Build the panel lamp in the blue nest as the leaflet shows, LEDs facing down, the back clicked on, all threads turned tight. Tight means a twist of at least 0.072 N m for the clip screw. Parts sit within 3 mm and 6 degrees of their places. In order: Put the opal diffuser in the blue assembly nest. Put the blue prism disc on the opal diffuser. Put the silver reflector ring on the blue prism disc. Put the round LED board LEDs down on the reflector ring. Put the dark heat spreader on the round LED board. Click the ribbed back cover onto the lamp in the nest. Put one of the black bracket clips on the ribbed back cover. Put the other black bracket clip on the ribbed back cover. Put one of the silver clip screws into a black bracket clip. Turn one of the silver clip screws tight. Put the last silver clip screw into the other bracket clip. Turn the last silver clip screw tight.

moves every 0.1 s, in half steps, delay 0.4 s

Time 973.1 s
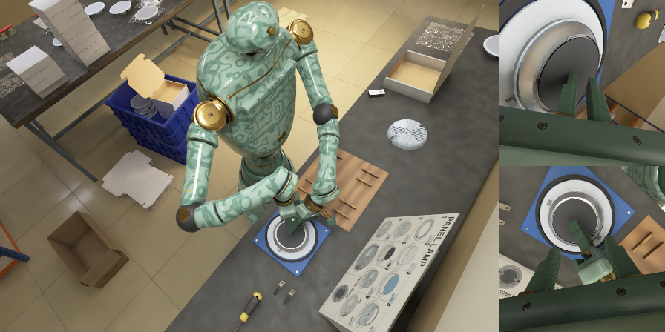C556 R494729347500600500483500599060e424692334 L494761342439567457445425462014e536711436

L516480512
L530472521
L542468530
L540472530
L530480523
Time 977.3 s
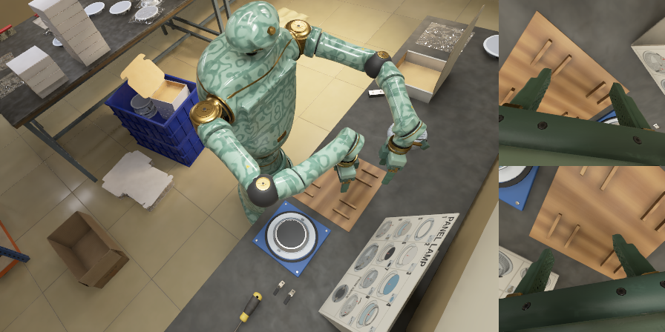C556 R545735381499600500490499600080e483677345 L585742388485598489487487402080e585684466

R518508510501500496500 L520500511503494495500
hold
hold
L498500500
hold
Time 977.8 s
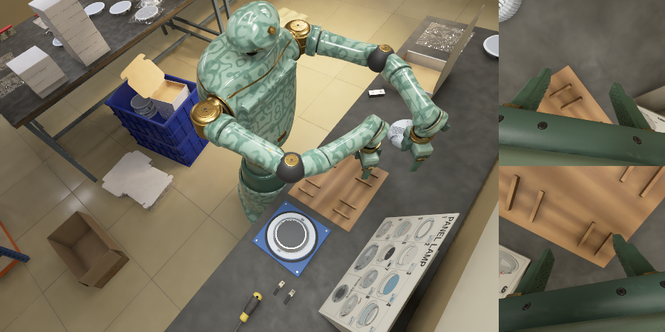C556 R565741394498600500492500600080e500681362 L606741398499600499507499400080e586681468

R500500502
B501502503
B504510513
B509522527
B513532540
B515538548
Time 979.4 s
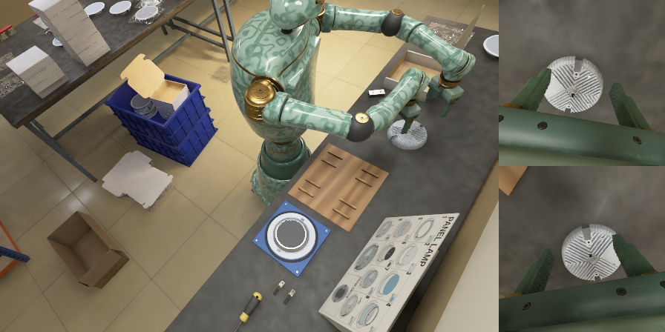C556 R608741442499600500466500594080e553681394 L647742457499600499534499406080e608681517

hold
hold
R498516500 L498516500
R500534502 L498536500
R497554503 L496556499
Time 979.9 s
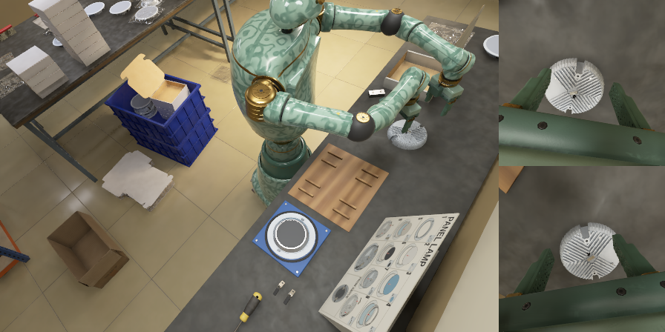C556 R608741442500600500466500594080e553681394 L647741457500600499534500406080e608681518

R498568502 L494568499
R498570502 L494570499500500498500
R498564502 L498566500
R498556500 L498558500
R498548500 L498550500
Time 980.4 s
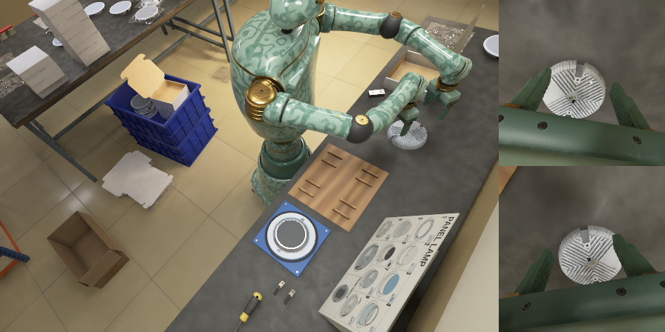C556 R607748442499600500466500594080e553686395 L646749456499600500534500406080e607685517

R498540502 L498542500
R500532502 L500532500
R500518500 L500518500
hold
hold
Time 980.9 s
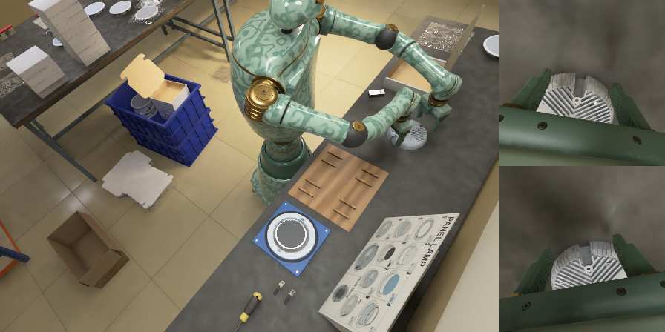C556 R607765442499600500466499594080e551696398 L645766456500600500534500406080e604694513

hold
hold
hold
L500498502
R500498502 L502498502
hold
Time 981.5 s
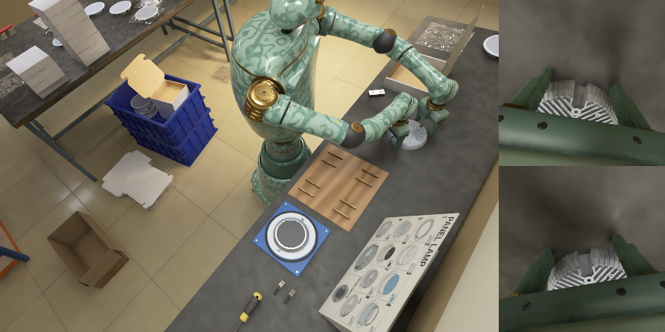C556 R607770443500600500466500594080e551698400 L646771456500600500534500406080e603696512

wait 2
R503498503 L492498498
R507498504 L487500495
R509498504 L485500495502500500500
R509498504 L485500495
R509498504
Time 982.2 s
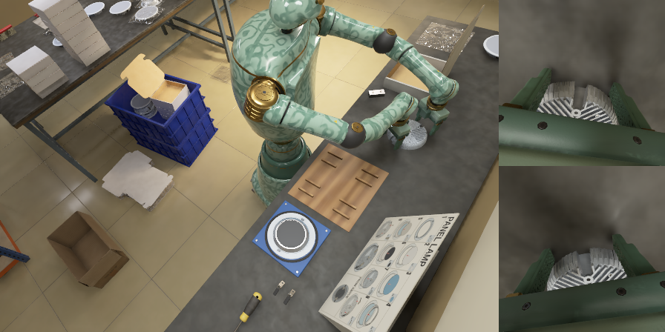C556 R607770443500600500466500594080e551698400 L646770456500600500534500406080e603696512

R511498505498500498500 L493500496
hold
R510496502 L491498494
R508484502 L489486493
R507470504 L489472493
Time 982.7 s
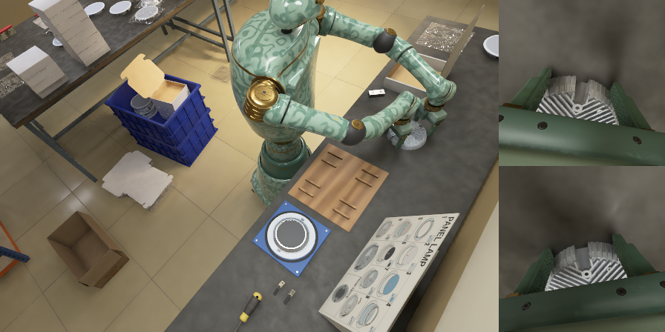C556 R609770443499600500466499594080e552698403 L644771455501600501535500406080e603696512

R505454503 L487456493e512474511
R504440501501500496500 L485444493
R498430491501494496500 L478434489497496503500
R488426479502488498500 L465430482497490505500
R473430463502480498500 L446434475497482505500
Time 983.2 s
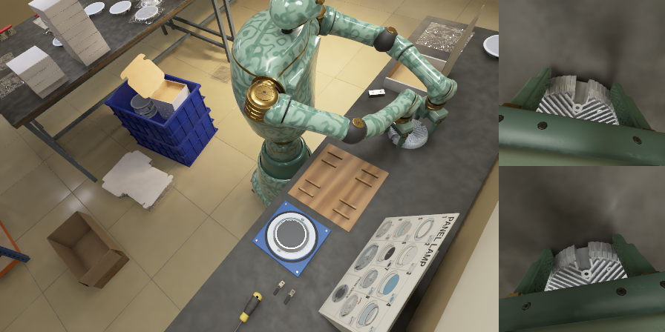C556 R610766444499600499466500594080e553695402 L644766456502600501535500406080e605693514

R461440448503472497500 L430444466497474505500
R455448438503468497500 L419452461497468505500
R453454438502466498500 L413456458497466505500
R452460440502464500500 L411460457497466505500
R452462440502462500500 L409464457497466505500
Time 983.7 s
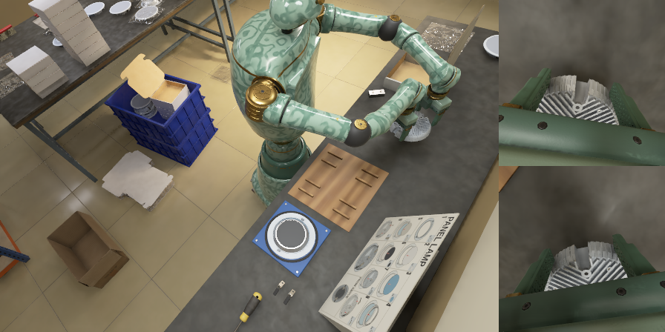C556 R606750439499600499458500591081e551688392 L639751454502600501543500410080e607685518

R450466439502462498500 L406468454495464505500
R450470439502462498500 L405470450495464505500e494462464
R450472441504462499500 L405472450495464505500
R451476444504460501500 L403474449495462505500
R449482445504458501500 L401480447495462505500
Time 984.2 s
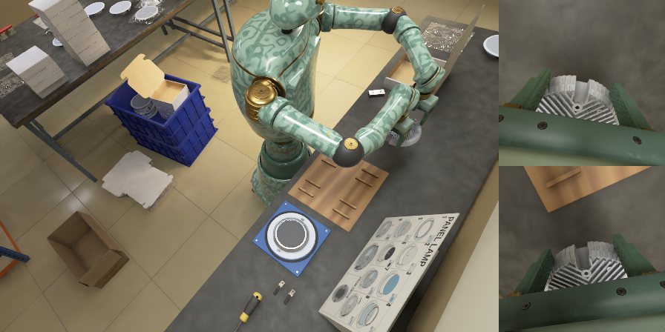C556 R592739420499600499431501573081e540682371 L619740445502600502569500428081e608677515

R450486448504460499500 L402484445495462503500
R452496450504460501500 L404494443495462503500
R453506454504462501500 L410504445495464503500
R463518471504470501500 L432514456495474503500
R476524488504480501500 L456518467493482503500
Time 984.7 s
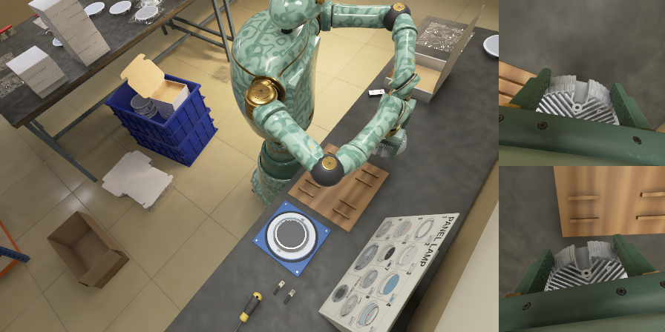C556 R577732400500600498409501542081e520680353 L592734433501600502591500459081e604666500

R489516504504488501500 L480512481
hold
hold
hold
hold
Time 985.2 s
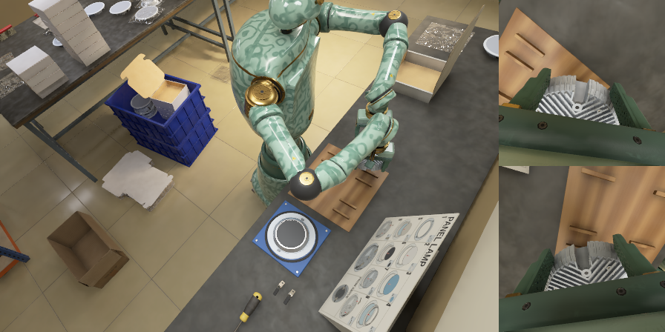C556 R569735388500600498402501520081e509683349 L575737425501600503598500481081e599665490

B500499498
B500497495
B500495493
B500494491
B500493488
B500492486
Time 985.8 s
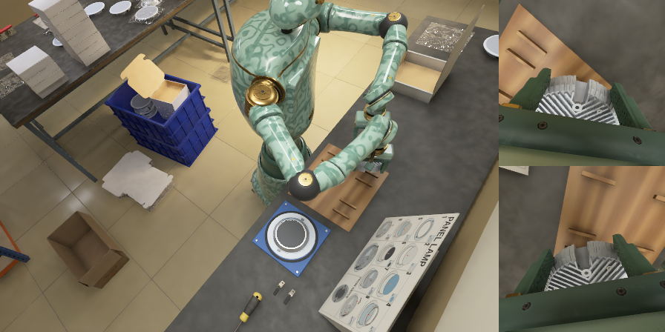C556 R568736388500600497402500519081e508683348 L575738424500600502598500482081e598666489

B500491485
B500490484
B500490484
B500490484
B500490483
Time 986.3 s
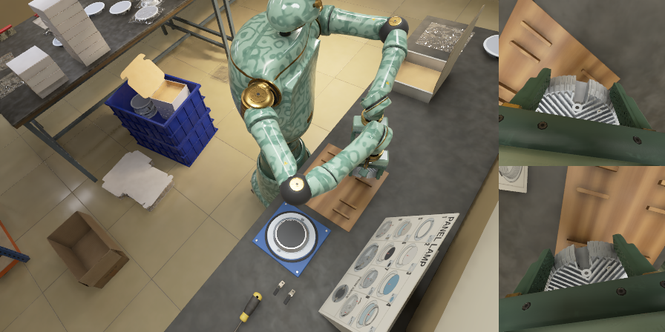C556 R563736382500600497403500523081e502683345 L571738418500600502598500478081e597666482

B500491484
B500491486
B500492487
B500493489
B500494491
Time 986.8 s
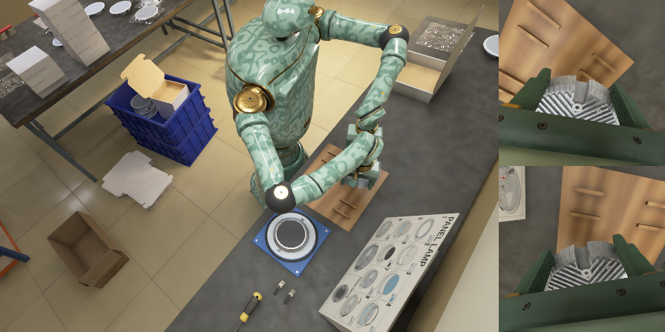C556 R554736373499600497404500529081e491683339 L564738408500600502596500472081e595666470

B500496493
B500498496
hold
B501499498
B501497496
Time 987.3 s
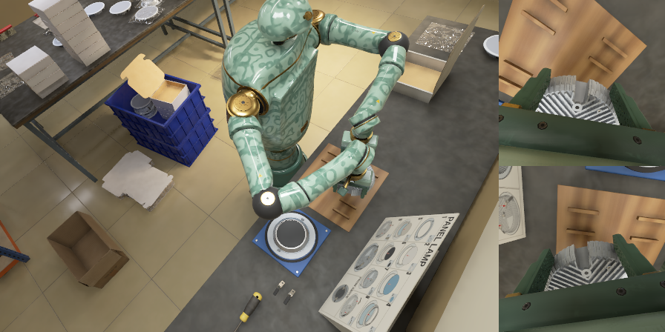C556 R547736366499600498406500533081e482683336 L559738401501600502595500468081e592666462

B500496494
B500494491
B500493489
B500492487
B500491485
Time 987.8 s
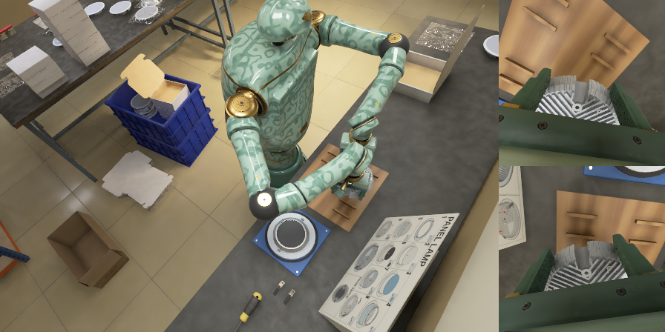C556 R546736365499600497406500534081e480683335 L558738399500600502594500466081e592666460

B500491484
B500490484
B500490484
B500490484
B500490484
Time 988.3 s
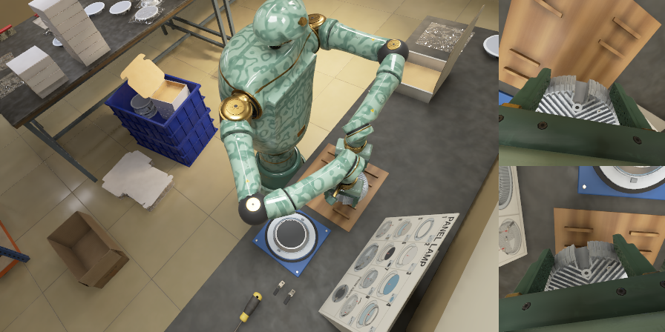C556 R539736359499600498408500539081e472683332 L552738393501600502593500462081e589666452

B500491485
B500492487
B500493490
B500495492
B500496494
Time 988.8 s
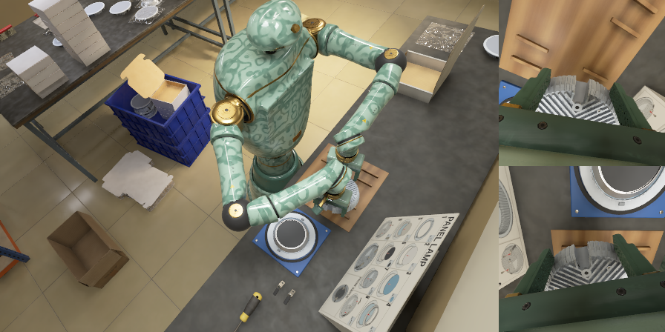C556 R529736351499600498410500544081e461683329 L544738385501600502590500457081e584666441

B500498496
hold
B500499498
B500497495
B500495493
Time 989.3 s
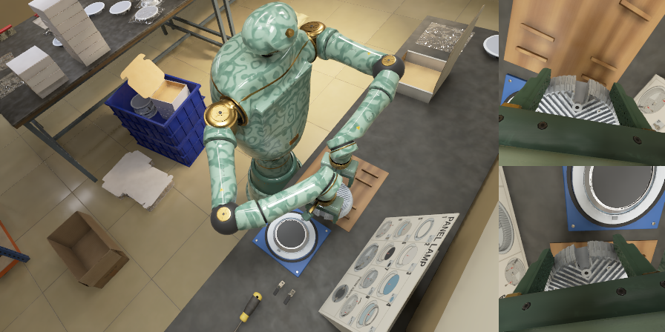C556 R522736347499600498412500547081e453683327 L539738380501600502588500453081e581666435

B500494490
B500493488
B500492487
B500491485
B500490484
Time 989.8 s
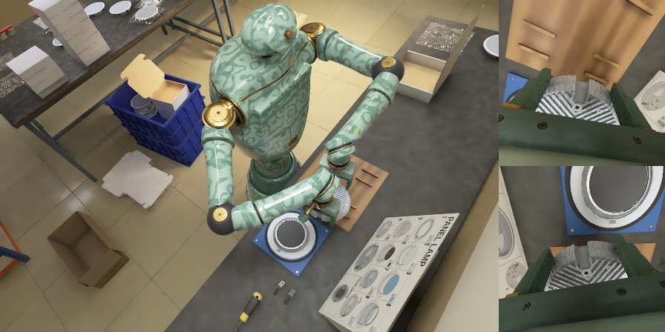C556 R519736345499600498413500549081e449683326 L537738377501600502588500452081e579666431

B500489484
B500489483
B500490484
B500491485
B500492486
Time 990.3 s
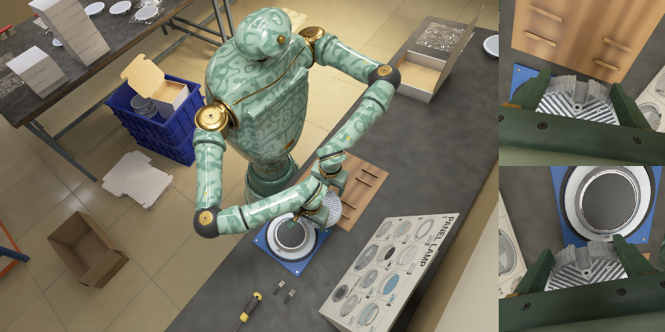C556 R511736340499600498415500553081e440683325 L530738371501600502585500447081e575666423

B500493488
B500494490
B500495492
B500497495
hold
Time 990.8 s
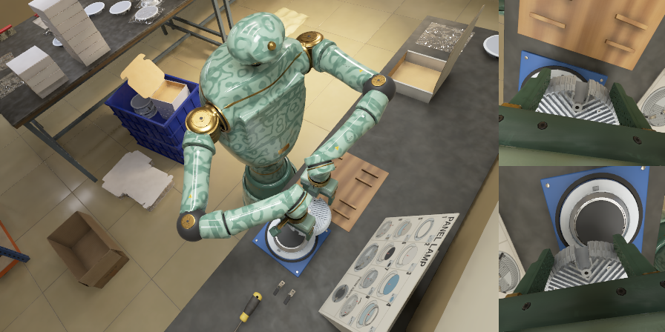C556 R500736334499600498419500558081e429683323 L521738365501600502582500443081e570666414

B500498498
B500496495
B500495491
B500493488
B500491486
